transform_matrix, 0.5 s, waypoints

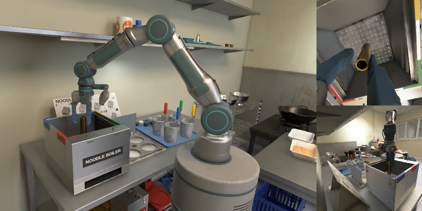R 431 430 235, 0 1 -100, -38 -92 -1, 41. Base. Camera -539 642 602, 82 -51 -27, -51 -86 6
matrix: 0.924 -0.383 -0.002 0.431 -0.383 -0.924 0.009 0.430 -0.005 -0.007 -1.000 0.235; gripper: 0.041
base: 0.000 0.000 0.000

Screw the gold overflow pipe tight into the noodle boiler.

matrix: 0.896 0.444 -0.005 0.443 0.444 -0.896 0.002 0.432 -0.004 -0.004 -1.000 0.235
